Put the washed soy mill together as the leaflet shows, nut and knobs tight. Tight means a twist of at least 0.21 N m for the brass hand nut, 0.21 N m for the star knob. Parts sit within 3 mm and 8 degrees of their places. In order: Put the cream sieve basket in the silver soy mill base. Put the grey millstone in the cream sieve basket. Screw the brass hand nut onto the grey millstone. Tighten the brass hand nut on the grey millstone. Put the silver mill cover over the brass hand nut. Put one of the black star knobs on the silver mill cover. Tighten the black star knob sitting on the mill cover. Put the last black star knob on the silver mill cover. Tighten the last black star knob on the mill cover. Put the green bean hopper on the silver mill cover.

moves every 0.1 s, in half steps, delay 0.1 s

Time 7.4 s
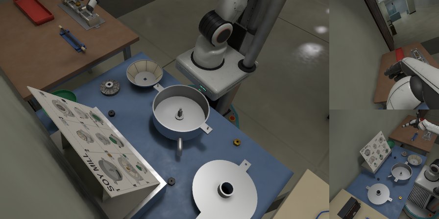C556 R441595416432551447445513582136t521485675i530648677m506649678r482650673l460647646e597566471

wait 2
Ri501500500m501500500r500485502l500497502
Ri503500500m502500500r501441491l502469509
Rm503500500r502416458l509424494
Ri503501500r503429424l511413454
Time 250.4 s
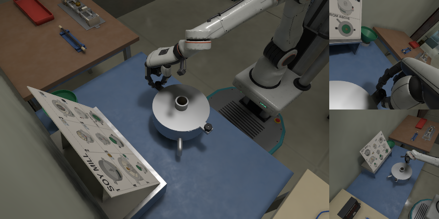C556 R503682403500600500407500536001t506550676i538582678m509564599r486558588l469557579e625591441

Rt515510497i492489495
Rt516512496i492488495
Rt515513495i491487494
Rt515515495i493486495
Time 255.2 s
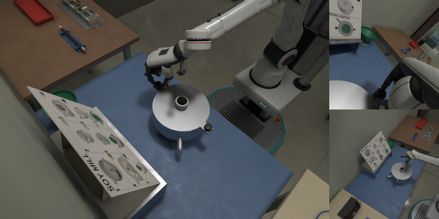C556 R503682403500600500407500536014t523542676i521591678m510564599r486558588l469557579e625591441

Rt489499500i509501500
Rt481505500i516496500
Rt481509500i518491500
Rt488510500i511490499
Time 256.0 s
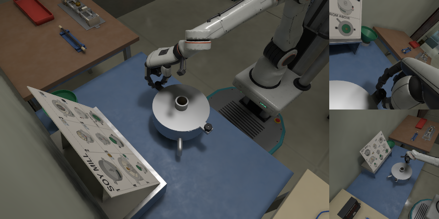C556 R503682403500600500407500536000t504552676i539581677m509564599r486558588l469557579e625591440

Rt514508499i494490496
Rt515509498i493490495
Rt515510497i492490495
Rt515511496i491489495
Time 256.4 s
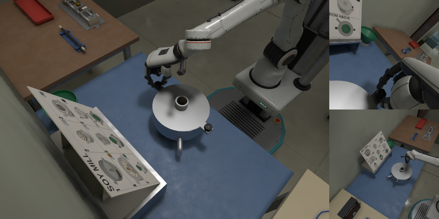C556 R503682403500600500407500536004t508549677i536584678m509564599r486558588l469557579e625591441

Rt516513495i492488495
Rt515514495i493486495
Rt513516495i495485495
Rt511517495
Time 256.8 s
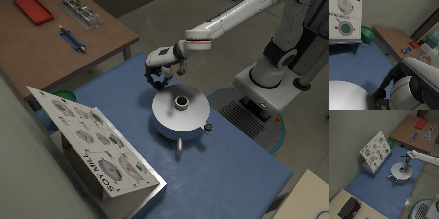C556 R503682404500600500407500536011t518543677i525589678m509564599r486558588l469557579e625591441

Rt504499500i497502500
Rt503496499i499505500
Rt501496499
Rt493498499i506502499
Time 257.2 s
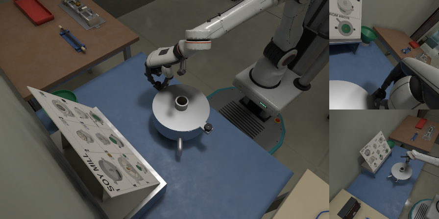C556 R503682403500600500407500536016t524541676i521592678m510564599r486558588l469557579e625591441

Rt484502500i514498500
Rt480508500i518493500
Rt485510500i515491500
Rt495511500i505490499
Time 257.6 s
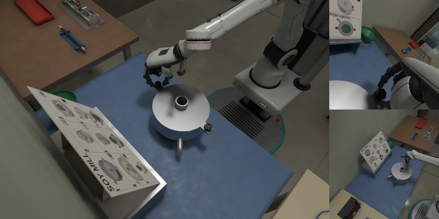C556 R503682403500600500407500536011t506544676i538589678m509564599r486558588l469557579e625591440

Rt506513499i496487497
Rt512515498i492485496
Rt513509499i493489497
Rt513509499
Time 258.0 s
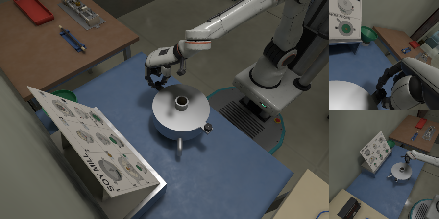C556 R503682403500600500407500536000t504552676i539581678m509564599r486558588l469557579e625591440

Rt514509498i494490495
Rt515510497i493489495
Rt516511496i492489494
Rt516512496i491488495
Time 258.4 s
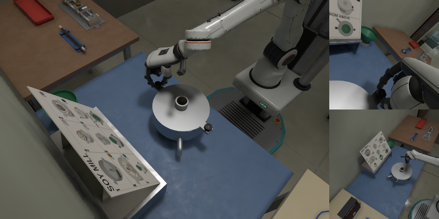C556 R503682403500600500407500536006t510547676i534586678m509564599r486558588l469557579e625591440

Rt516514495i492487495
Rt514516495i493485495
Rt512517494
Rt504500499i497501500
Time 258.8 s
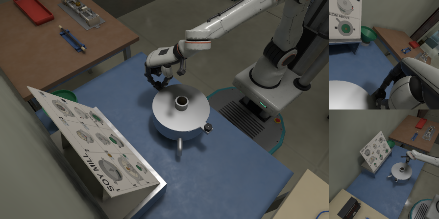C556 R503682404500600500407500536012t521543677i523589678m509564599r486558588l469557579e625591441

Rt501497499i499504500
Rt500496500i499505500
Rt496497500i503503500
Rt488500500i511500500
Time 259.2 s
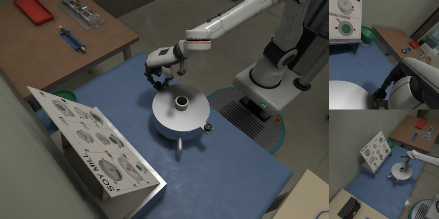C556 R503682403500600500407500536017t523540676i521593678m510564599r486558588l469557579e625591440

Rt481506500i517494500
Rt481510500i517491500
Rt490511500i509490499
Rt502512499i500488498
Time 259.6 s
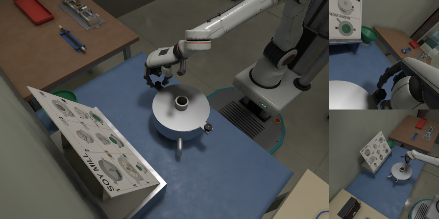C556 R503682403500600500407500536008t502546676i540587678m509564599r486558588l469557579e625591440

Rt511514498i493485496
Rt512514498i492486496
Rt514509499i494489496
Ri493490496
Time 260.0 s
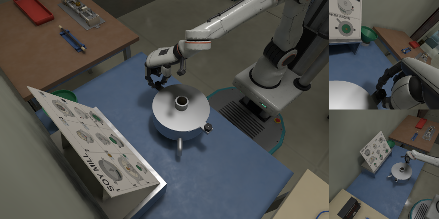C556 R503682403500600500407500536000t504552676i539582678m509564599r486558588l469557579e625591440

R502500502t516509498i493490495
Rt515510497i491489495
Rt516512495i492488494
Rt515514495i492487495
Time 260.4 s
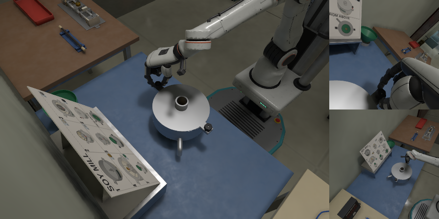C556 R503682404500600500407500536007t511546677i533586678m509564599r486558588l469557579e625591441

Rt514515495i494486495
Rt512516495i495485495
Rt510517495i498484495
Rt504498500i498502500
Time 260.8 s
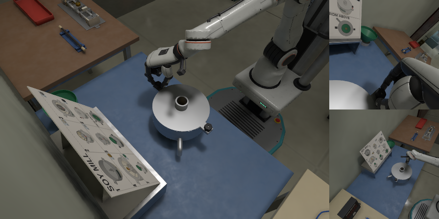C556 R503682404500600500407500536011t522543677i522589678m510564599r486558588l469557579e625591441

Rt502495499i499505500
Rt499496499i501505499
Rt491498500i508502500
Rt483504500i515497500
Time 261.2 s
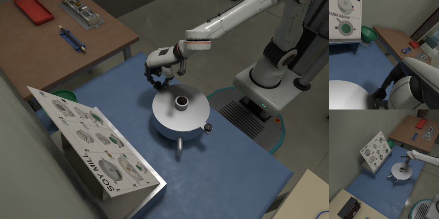C556 R503682403500600500407500536017t523539676i522593677m510564599r486558588l469557579e625591440

Rt480509500i518492500
Rt486510500i512490500
Rt497511500i503489499
Rt508514499i495486497
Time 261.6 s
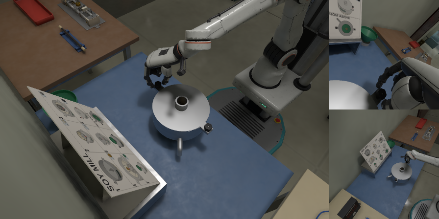C556 R503682403500600500407500536005t502548676i542585678m509564599r486558588l469557579e625591440

Rt512515497i492485495
Rt513509499i493489496
Rt514508499
Rt514508498i493490495
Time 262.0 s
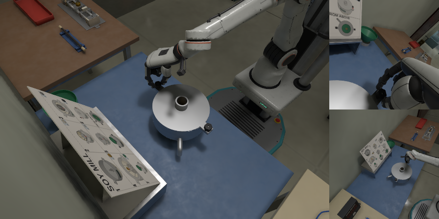C556 R503682403500600500407500536000t505551676i538582678m509564599r486558588l469557579e625591440

Rt515510497i493490495
Rt515511496i491489495
Rt516513495i492488495
Rt515514495i492486495
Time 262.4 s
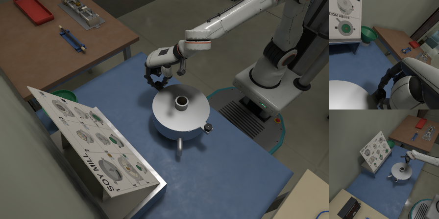C556 R503682403500600500407500536008t512546677i531587678m509564599r486558588l469557579e625591441

Rt514516495i495485495
hold
Rt509499500i497502500
Rt509496500i498505500
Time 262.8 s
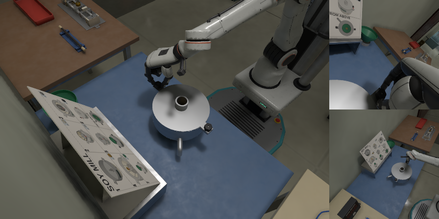C556 R503682404500600500407500536011t516544676i523588678m509564599r486558588l469557579e625591441

Rt507496500i498505500
Rt501497500i504503500
Rt492500500i512499500
Rt482506500i518494500
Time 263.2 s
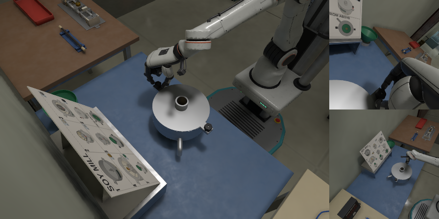C556 R503682403500600500407500536017t520540676i524593678m510564599r486558588l469557579e625591441

Rt483509500i516491500
Rt493511500i507490499
Rt505513499i498487497
Rt511515498i492485496
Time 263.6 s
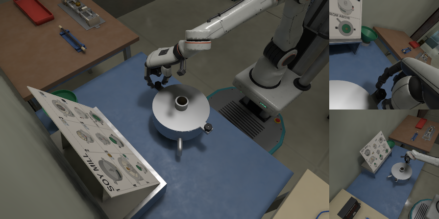C556 R503682403500600500407500536002t502550676i541583677m509564599r486558588l469557579e625591440

Rt514510499
Ri493489496
Rt514509498
Rt515510497i493489495
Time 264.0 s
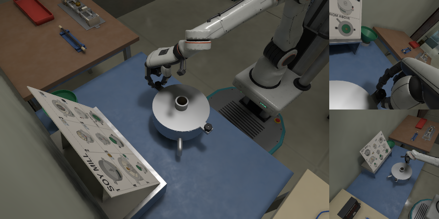C556 R503682403500600500407500536002t506549677i538583678m509564599r486558588l469557579e625591440

Rt515511496i492489494
Rt515512496i491488495
Rt515514495i492487495
Rt514515495i493486495
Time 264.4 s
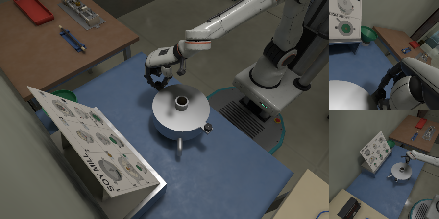C556 R503682403500600500407500536009t513545676i529588678m509564599r486558588l469557579e625591440

Rt514516495
Rt510499500i495501500
Rt509497500i498504500
Rt508495500i499506500
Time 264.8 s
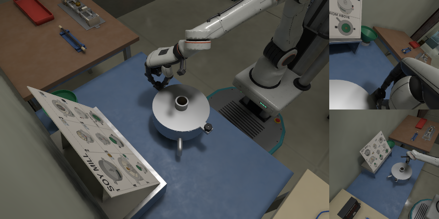C556 R503683404500600500407500536012t517543676i522589678m510564599r486558588l469557579e625591441

Rt504497500i502504500
Rt494499500i509501500
Rt482505500i516495500
Rt481509500i518491500
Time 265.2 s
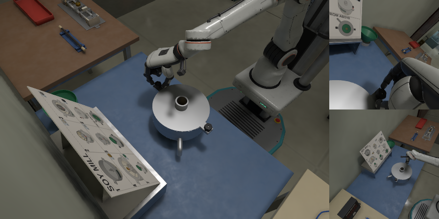C556 R503682403500600500407500536017t517540676i528593678m509564599r486558588l469557579e625591440

Rt489510500i511490500
Rt500512499i501489498
Rt509514498i494486496
Rt512514498i492485495
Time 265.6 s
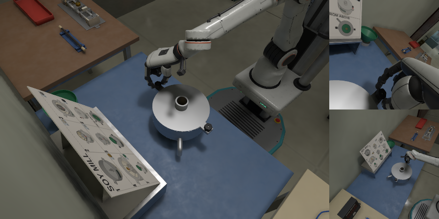C556 R503682403500600500407500536000t504552676i540581677m509564599r486558588l469557579e625591440

Rt513509500i493489497
Rt513508499i493490496
Rt515509498i493490495
Rt515510497i492490495
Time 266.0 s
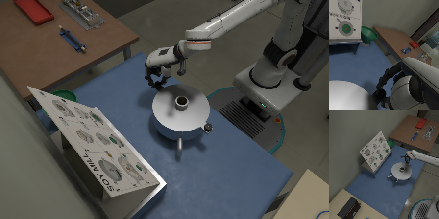C556 R503682403500600500407500536001t506550676i537583678m509564599r486558588l469557579e625591440

Rt517510496i492489495
Rt517512496i491488495
Rt517513496i492487495
Rt517515496
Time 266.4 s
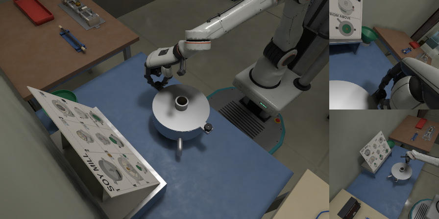C556 R503682403500600500407500536009t511546676i526588678m509564599r486558588l469557579e625591441

Rt517516495
Rt510511497i500489497
Rt510501499i499498499
Rt510494500i498506500
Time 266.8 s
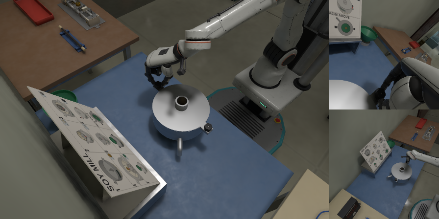C556 R503683404500600500407500536009t514545675i523588678m510564599r486558588l469557579e625591441

hold
Rt504497500
Rt499498500i500502500
Ri501501500
Rt501500500i500499500
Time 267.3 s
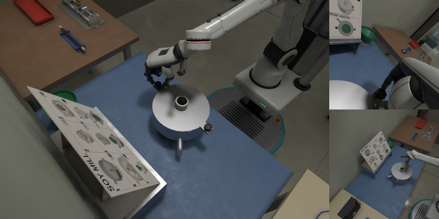C556 R503682403500600500407500536018t523539676i522594678m510564599r486558588l469557579e625591440

Rt500500501i499500500m500499502r500500502l500500501
Rt498500501m499500503r500500503l500500502
Rt498500501m499500503l500500502
Rt498502500i500497500m499499505r500499504l501499505
R502498502500502502500t500508500i501491500
Rt500511500i501489500l501499503
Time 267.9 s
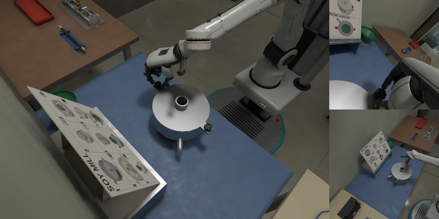C556 R503682403500600500407500536016t521540677i521593678m509562604r486557592l469556583e625591440

R502500500500504500500t500505499i500497499
Rt501514495i502487495m500500496r499501497l500500497
R502500500500506500500t503524491i504477491r500500496l501500496
R502500502500510500500t503526491i504475491m500500495r500500496
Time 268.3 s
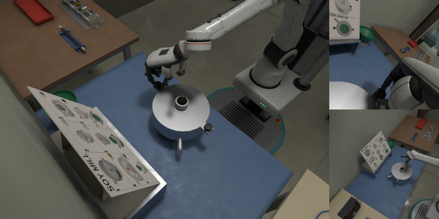C556 R503682403499600500408499538011t521543676i522590678m509562605r486557593l470556584e625591440

R502498500500516500500t503527491i504474491m500500495r500500496l501501496
R502498500500520500500r500500496
R502498500500524500500t505526492m500500496r500500496l501501497
R502498502500526500500m500500496r500501496l500501497
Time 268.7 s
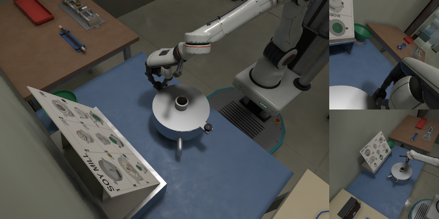C556 R503682403499600500413499550010t518545676i522589677m509562598r486557587l470557579e622592438

R502498502500526500500
R502498502500526500500t509527491i503475491m500500496r499501496l500501497
R502498502500526498500m500500496r499501496l500501497
R504498502500524498500
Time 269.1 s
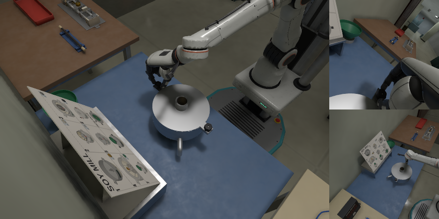C556 R503682403498600499423499564010t516544676i523589677m509562594r486558583l470558576e620593436

R500498498500516500500t511527491m500501497r500502498l500501498
R500498498502510500500
R500498498500508500500
R500498498500508500500t512527492m500501499r499502499
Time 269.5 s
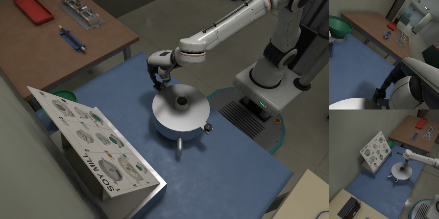C556 R503682404499600500432499573009t516545676i522588677m509563590r486559580l469559573e617595434

R498498498500508500500
R498498498500510500500
R498498498500510500500
R498498498500510500500t514527491i504476492
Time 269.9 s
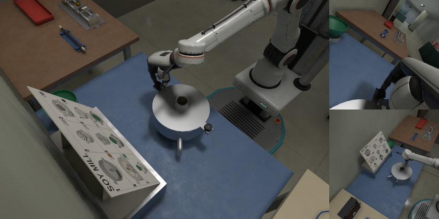C556 R503682404499600500437499578010t516545676i522588677m509564589r485561579l469559572e615596432

R498498498500508500500
R498498498500508500500
R498498498500510500500t516527491
R502498500500498500500
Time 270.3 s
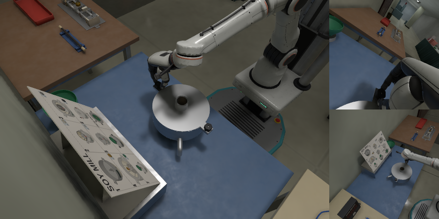C556 R503682404499600500441499581010t515545676i522589677m509564589r485561579l469559572e614597432

hold
hold
hold
hold
R496498498498508500500
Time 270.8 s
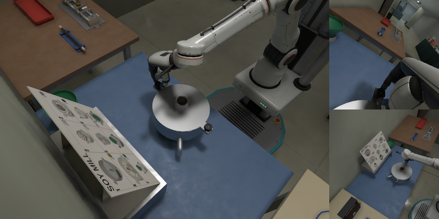C556 R504682404499600500440499580010t518545676i522589677m509564589r485561579l469559572e615596432

R494498498498516500500t515527491i503476492
R494498498498522502500
R494498498500524502500
R494498498500524500500
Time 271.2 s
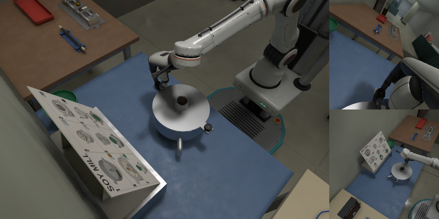C556 R504682404499600499450500587010t518545676i522588677m509564589r485561579l469559572e611598430

R494498498500524500500
R494498498500524500500
R494498498500524500500
R494498500500524500500t516527491i503477492
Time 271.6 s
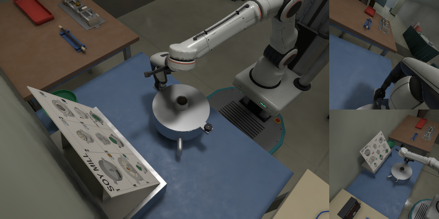C556 R504682403499600500464500593010t518545676i522589677m509564589r485561579l469559572e608601427

R494498500500524500500
R494498500500524500500
R500500502500494500500
Rt518527491
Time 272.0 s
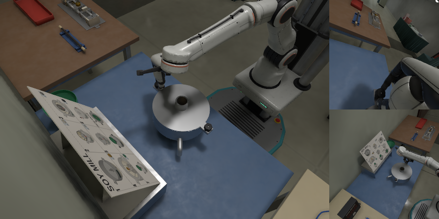C556 R504682403500600500480500598010t517545676i522589677m509564589r485561579l469559572e603605425

hold
hold
hold
R500500502500500500500
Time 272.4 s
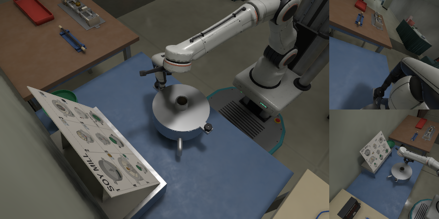C556 R505682403500600500473500596009t522546676i522588677m509564589r485561579l469559572e605603426

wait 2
Rt509525491
Rt507519494i502484495
R490498501500496502500t503506498i501494498
R486498501500494502500t500499500i500501500
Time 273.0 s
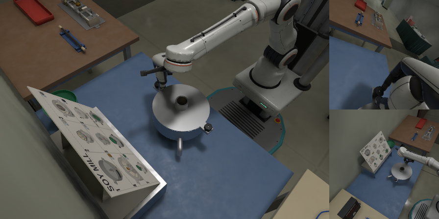C556 R506682403500600500473500596008t524547676i522588677m509564589r485561579l469559572e606602426

R488498501500494502500t501499500i500501500
Rt502499500i500501500
Rt503500500i500501500
Rt502495500i500505500m500499502r500499502l500499502
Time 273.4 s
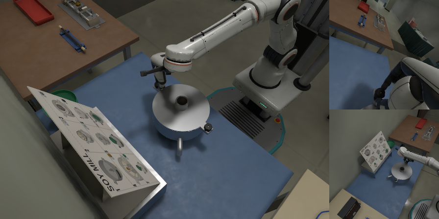C556 R504682403500600500470500595014t522542676i522591678m509564589r485561579l469559572e606602427

Rt500489500i500512500m500500503r501499502l499500504
Rt499487500i500510500m500498510r501497508l500497507
Rt498489500i500505500m500500508r501498506l500499504
Rt498493500m500500509r500499504l502497505
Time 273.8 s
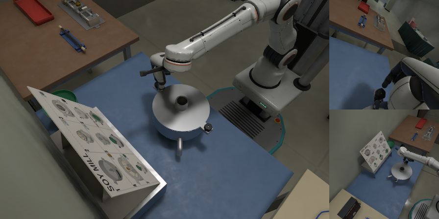C556 R504682404500600500470500595029t523531676i522602678m509562595r486558585l468557578e606602427

Rt499505500i500497500m500500508r499499508l502498506
hold
R500498500500496500500t500506500i500497500
R500498500500488500500t500504500i500497500
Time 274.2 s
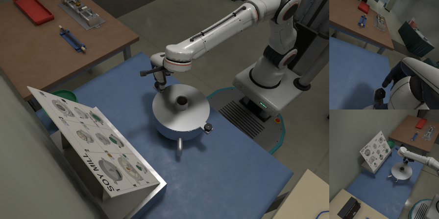C556 R504682403500600500470500595027t522532676i522600678m509562604r486557592l470555584e606602427

R502500500500480500500t500501500i500499500
R502500502500470500500t500510498i501491498m500500498r500501497l500501498
R502498502500464502500t501518496i502482496m500499495r500500496l501501496
R502498502500464502500t501522495i503479495r500500496
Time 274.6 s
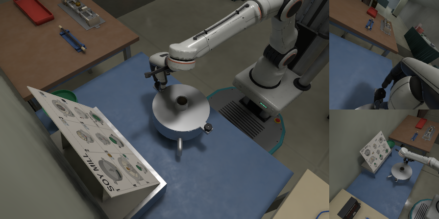C556 R503682403500600500456500590021t522536676i522597677m509562605r486557593l470555584e610600429

R500496500500464502500t500513497i501487497m500500495r500500496l501501496
R500498500500462500500t499506499i500494499m500500495r500500496l501501496
R500498500500462500500t498500500i500499500r500501496
R500496502500464502500t498498500i500501500m500500496r500501496l500501497
